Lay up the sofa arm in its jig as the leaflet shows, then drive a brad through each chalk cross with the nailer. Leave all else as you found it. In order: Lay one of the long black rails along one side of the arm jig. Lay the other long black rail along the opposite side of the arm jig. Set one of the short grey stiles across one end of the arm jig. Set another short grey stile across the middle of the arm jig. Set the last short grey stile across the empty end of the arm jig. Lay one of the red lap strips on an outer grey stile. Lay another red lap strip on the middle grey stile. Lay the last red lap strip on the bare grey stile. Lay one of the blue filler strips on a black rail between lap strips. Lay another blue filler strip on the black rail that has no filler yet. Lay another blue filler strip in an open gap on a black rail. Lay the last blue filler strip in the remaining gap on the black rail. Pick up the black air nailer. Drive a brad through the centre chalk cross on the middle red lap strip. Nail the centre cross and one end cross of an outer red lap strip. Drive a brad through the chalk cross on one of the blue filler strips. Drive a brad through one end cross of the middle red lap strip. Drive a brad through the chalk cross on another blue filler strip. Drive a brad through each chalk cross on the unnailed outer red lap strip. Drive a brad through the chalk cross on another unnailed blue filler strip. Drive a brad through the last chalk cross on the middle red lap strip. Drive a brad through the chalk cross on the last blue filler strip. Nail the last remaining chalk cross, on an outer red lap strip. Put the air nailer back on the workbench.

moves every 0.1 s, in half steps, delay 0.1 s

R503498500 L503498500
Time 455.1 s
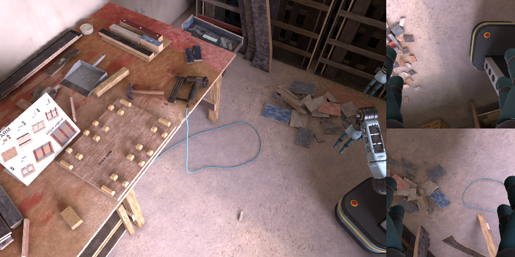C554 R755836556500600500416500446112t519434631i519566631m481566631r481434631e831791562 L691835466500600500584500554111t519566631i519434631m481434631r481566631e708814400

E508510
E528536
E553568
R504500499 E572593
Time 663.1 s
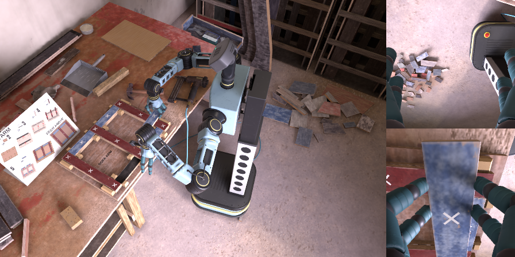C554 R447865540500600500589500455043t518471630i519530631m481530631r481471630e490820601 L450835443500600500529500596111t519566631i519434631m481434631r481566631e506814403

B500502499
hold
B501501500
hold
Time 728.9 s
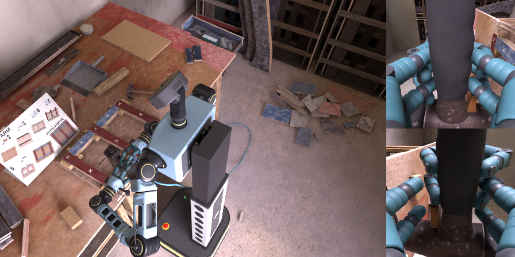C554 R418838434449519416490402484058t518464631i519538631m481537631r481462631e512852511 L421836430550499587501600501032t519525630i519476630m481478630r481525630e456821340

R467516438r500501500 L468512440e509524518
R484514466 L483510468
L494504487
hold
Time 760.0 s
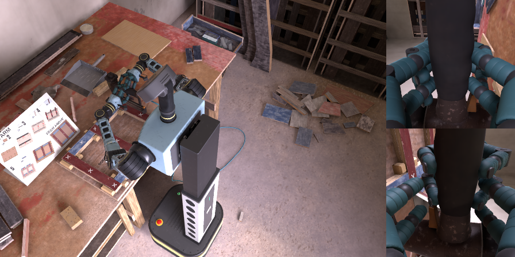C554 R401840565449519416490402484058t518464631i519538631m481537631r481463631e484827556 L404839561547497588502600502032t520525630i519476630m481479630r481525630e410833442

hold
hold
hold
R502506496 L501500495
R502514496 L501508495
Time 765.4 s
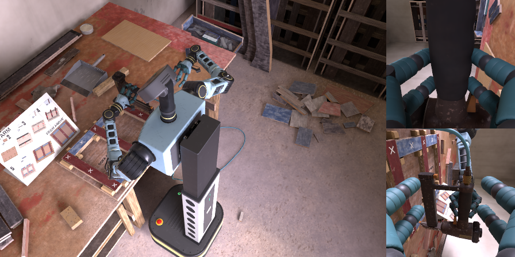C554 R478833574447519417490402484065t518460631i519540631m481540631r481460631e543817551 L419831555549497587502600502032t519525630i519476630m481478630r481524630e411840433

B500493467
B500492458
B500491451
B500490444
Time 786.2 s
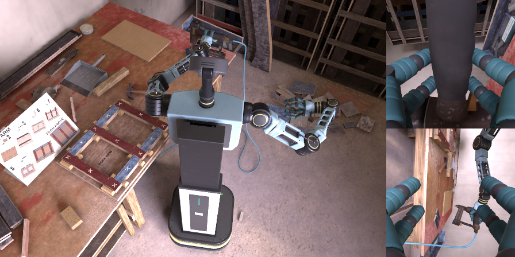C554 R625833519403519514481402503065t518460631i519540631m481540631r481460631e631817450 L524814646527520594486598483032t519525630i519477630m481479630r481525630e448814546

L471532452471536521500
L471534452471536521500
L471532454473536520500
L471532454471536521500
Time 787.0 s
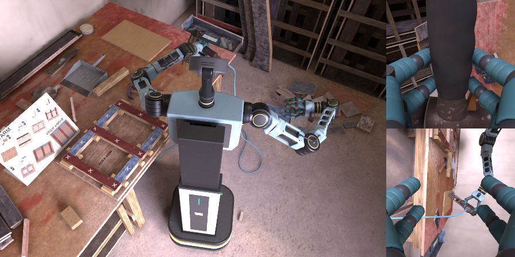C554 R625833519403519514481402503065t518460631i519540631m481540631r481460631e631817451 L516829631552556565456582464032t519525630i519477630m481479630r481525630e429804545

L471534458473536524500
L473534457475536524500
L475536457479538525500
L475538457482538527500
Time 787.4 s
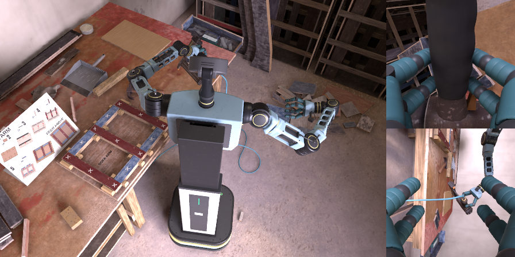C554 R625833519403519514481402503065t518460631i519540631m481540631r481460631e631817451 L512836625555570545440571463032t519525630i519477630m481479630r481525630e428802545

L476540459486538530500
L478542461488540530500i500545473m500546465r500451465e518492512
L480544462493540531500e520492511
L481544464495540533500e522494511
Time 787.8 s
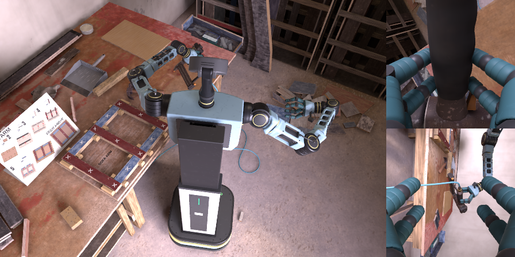C554 R625833519403519514481402503065t518460631i519540631m481540631r481460631e631817451 L508845618552581526423558473032t519525630i519477630m481479630r481525630e429802546

L481544466499538533500e522496511
L481544466501538532500e522498511
L481544466501538534500e522498509
L481544466503538534500e524500511
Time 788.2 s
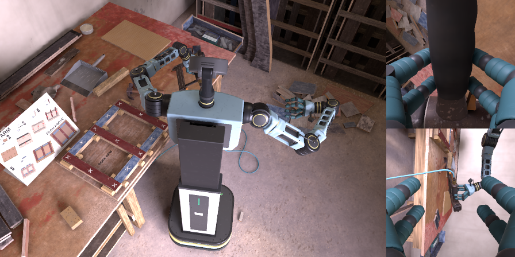C554 R625833519403519514481402503065t518460631i519540631m481540631r481460631e631817451 L505854613542590515410543491032t519525630i519477630m481479630r481525630e432802547

L481544466503538534500e522498509
L483544466503540534500e524500509
L481546468503538532500e526502510
L483546470502536530500e526504508
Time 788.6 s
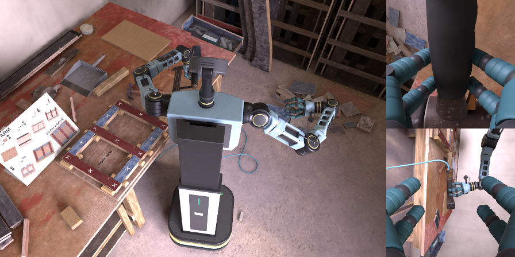C554 R625833519403519514481402503065t518460631i519540631m481540631r481460631e631817451 L502863608527596507404526512032t519525630i519477630m481479630r481525630e435803548

L484554474502530526500e525510504
L489570479503522520500e529522502
L492584485504514514500e528532498
L495582491e526532496
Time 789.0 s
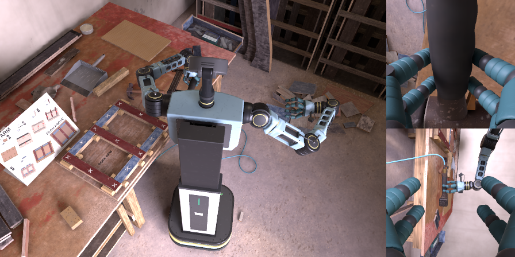C554 R625833519403519514481402503065t518460631i519540631m481540631r481460631e631817451 L500874605516599503405514527032t519525630i519477630m481478630r481525630e439806548

L497566494e524526498
L497546496e518520497
L497530496e516516500
L495520497e512510502
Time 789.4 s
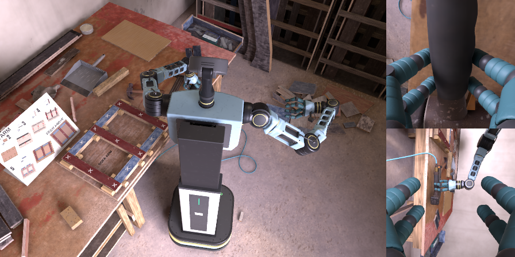C554 R625833519403519514481402503065t518460631i519540631m481540631r481460631e631817451 L500887604514599503405512529032t519525630i519477630m481478630r481525630e443810547

L497512496e510506502
L497506496502500502500e508504501
Le506502501
hold
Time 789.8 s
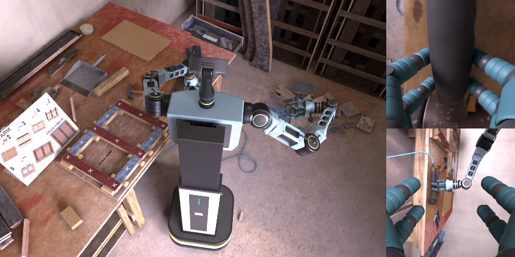C554 R625833519403519514481402502065t518460631i519540631m481540631r481460631e631817451 L500889604513599504405511529032t519525630i519476630m481478630r481524630e443811547

hold
hold
hold
hold
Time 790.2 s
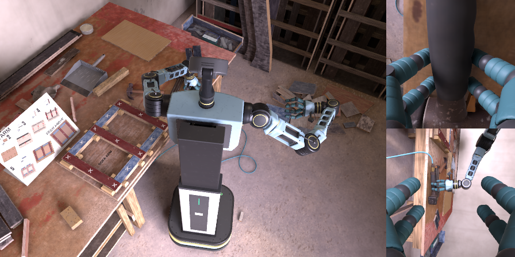C554 R625833519403519514481402502065t518460631i519540631m481540631r481460631e632817451 L500889604513599505405511529032t519525630i519476630m481478630r481524630e443811547

hold
hold
hold
hold
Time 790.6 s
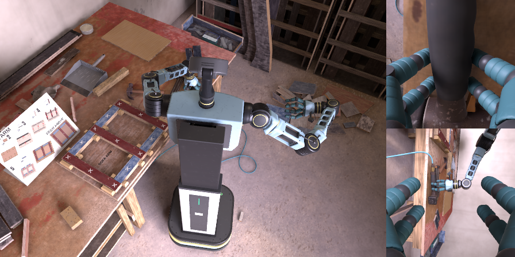C554 R625833519403519514481402502065t518460631i519540631m481540631r481460631e632817451 L500889604513599505405511529032t519525630i519476630m481478630r481524630e443811547

L498492498500500502500
hold
hold
hold
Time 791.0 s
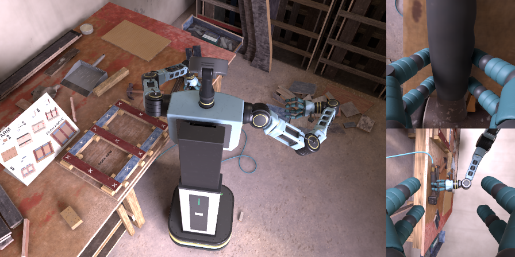C554 R625833519403519514481402503065t518460631i519540631m481540631r481460631e632817451 L500889604513599505405511529032t519525630i519476630m481478630r481524630e443811547

L497492496m500547464
hold
hold
L497492496502500502500
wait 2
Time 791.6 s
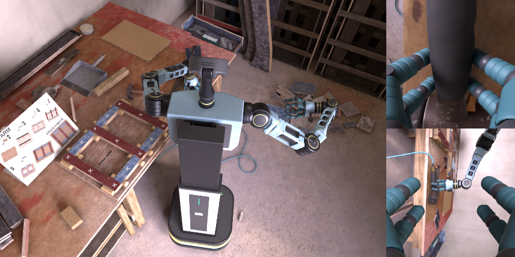C554 R625833519403519514481402503065t518460631i519540631m481540631r481460631e631817451 L500889604513599505405511529032t519525630i519476630m481478630r481524630e443811547

hold
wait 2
L498498498500500498500t500482494i500526490m500528486r500471487
Lt500501500i500501500m500499500r500499500
L498498498500500500500t500502500i500498500m500498500r500502500
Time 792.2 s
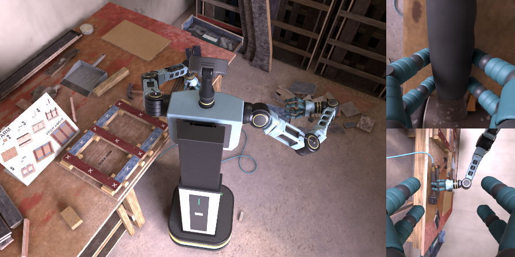C554 R625833519403519514481402502065t518460631i519540631m481540631r481460631e631817451 L500889604513599505405511529033t519525630i519476630m481478630r481525630e443811547

Lt500504500i500496500m500496500r500504500
Lt500510500i500490500m500488500r500510500
Lt500515500i500486500m500483500r500515500
Lt500510500i500489500m500487500r500511500
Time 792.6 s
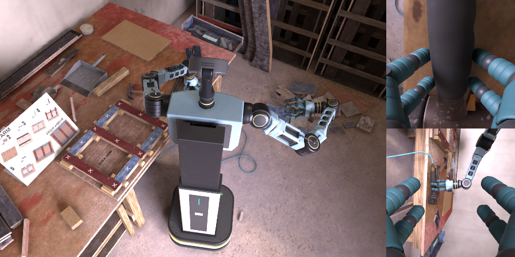C554 R625833519403519514481402502065t518460631i519540631m481540631r481460631e632817451 L500889604513599505405511529048t519533631i519469631m481470631r481532631e443811547

Lm500493500r500506500
Lm500498500
Lt500499500
L498496498
L498490498498502498500
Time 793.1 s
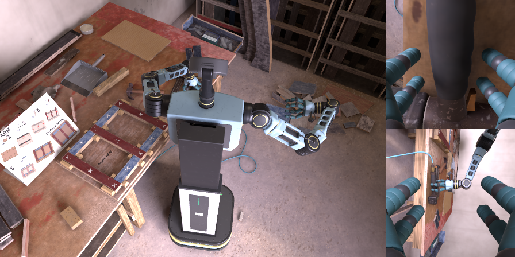C554 R625833519403519514481402502065t518460631i519540631m481540631r481460631e632817451 L500889604513599505405511529063t519540631i519460631m481460631r481540631e443811547

L493472497
L491448495
L489422496
L487400496
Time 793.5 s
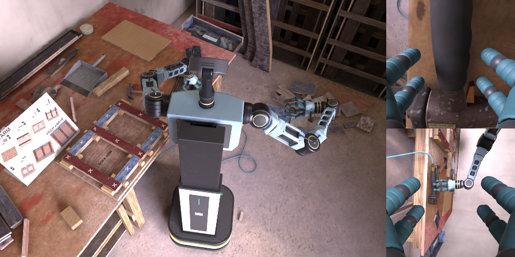C554 R625833519403519514481402502065t518460631i519540631m481540631r481460631e632817451 L499882604513599504405512530063t519540631i519460631m481460631r481540631e440809547

L491390495
L493394497
L495412497
L496434499
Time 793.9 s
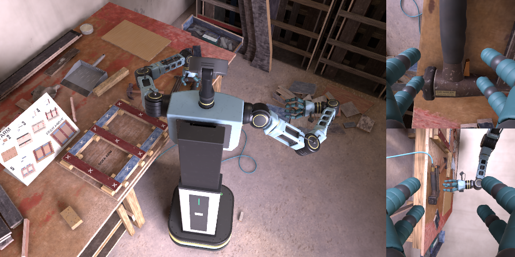C554 R625833519403519514481402502065t518460631i519540631m481540631r481460631e632817451 L498865603513599504405512530063t519540631i519460631m481460631r481540631e435802548

L496460499
L498480498
hold
L498496498
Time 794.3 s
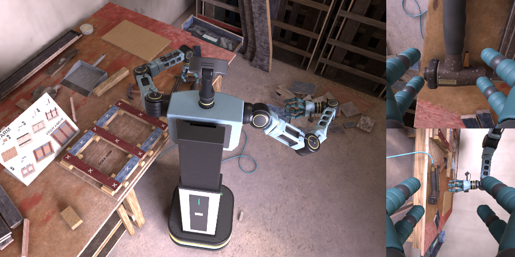C554 R625833519403519514481402502065t518460631i519540631m481540631r481460631e632817451 L498861603513599504405512530063t519540631i519460631m481460631r481540631e435801548

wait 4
L498500498
hold
L500502500
hold
L498500498
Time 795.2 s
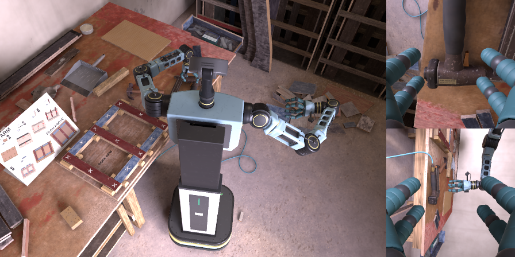C554 R625833519403519514481402502065t518460631i519540631m481540631r481460631e632817451 L498861603513599504405512530063t519540631i519460631m481460631r481540631e435801548

Le500492502
hold
L498498498
hold
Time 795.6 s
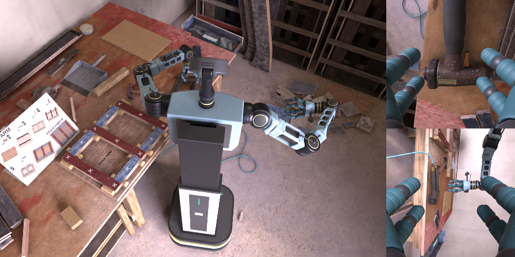C554 R625833519403519514481402502065t518460631i519540631m481540631r481460631e632817451 L498861603513599504405512530063t519540631i519460631m481460631r481540631e435800548

hold
hold
hold
hold
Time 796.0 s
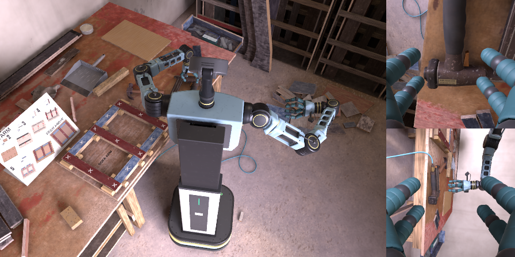C554 R625833519403519514481402502065t518460631i519540631m481540631r481460631e632817451 L498861604513599504405512530063t519540631i519460631m481460631r481540631e435800548

hold
hold
hold
hold
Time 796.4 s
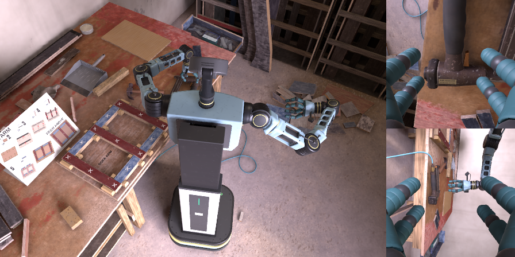C554 R625833519403519514481402502065t518460631i519540631m481540631r481460631e632817451 L498861603513599504405512530063t519540631i519460631m481460631r481540631e435800548

done
